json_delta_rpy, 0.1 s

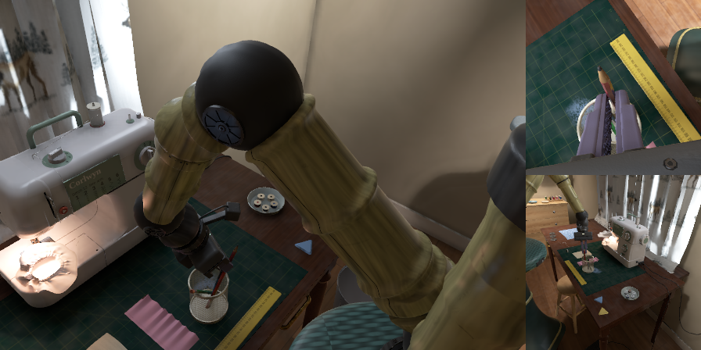R 347 259 161, 20 -46 -86, -91 -41 0, 6. Camera -165 296 812, 76 -14 -64, -12 -99 7

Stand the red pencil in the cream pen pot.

{"arm": {"position": {"x": -0.2, "y": 1.3, "z": -6.6}}}
